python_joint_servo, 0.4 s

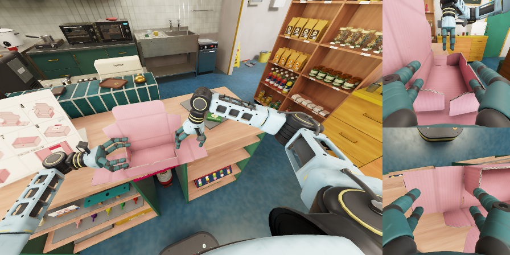R joints 69 46 -68 106 83 -89 -29, 467 -137 936, 2 21 -98, 8 97 21, 89, tips 19 -51 131, 19 53 131, -19 52 131, -19 -51 131. L joints 31 36 -29 72 131 -83 -1, 497 127 950, -8 -100 -5, -100 8 0, 86, tips 19 51 132, 19 -51 131, -19 -51 131, -19 51 131. Torso joints 684. Base. Head -20 45. Camera 129 -27 1387, 66 -24 -71, -34 -94 0
right.servo_j([1.199, 0.807, -1.187, 1.845, 1.454, -1.555, -0.515])
right.gripper.move(0.089)
right.move_thumb(0.019, -0.051, 0.131)
right.move_index(0.019, 0.053, 0.131)
right.move_middle(-0.019, 0.052, 0.131)
right.move_ring(-0.019, -0.051, 0.131)
left.servo_j([0.546, 0.626, -0.511, 1.252, 2.284, -1.452, -0.015])
left.gripper.move(0.086)
left.move_thumb(0.019, 0.051, 0.132)
left.move_index(0.019, -0.051, 0.131)
left.move_middle(-0.019, -0.051, 0.131)
left.move_ring(-0.019, 0.051, 0.131)
torso.move(0.684)
base.move(0.000, 0.000, 0.000)
head.move(-0.343, 0.786)

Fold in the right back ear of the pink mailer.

right.servo_j([1.214, 0.880, -1.189, 1.665, 1.499, -1.539, -0.757])
right.gripper.move(0.087)
right.move_thumb(0.019, -0.052, 0.131)
right.move_index(0.019, 0.052, 0.131)
right.move_ring(-0.019, -0.052, 0.131)
left.servo_j([0.551, 0.619, -0.515, 1.234, 2.281, -1.458, -0.022])
left.move_thumb(0.019, 0.051, 0.131)
left.move_middle(-0.019, -0.049, 0.131)
left.move_ring(-0.019, 0.050, 0.132)
torso.move(0.683)
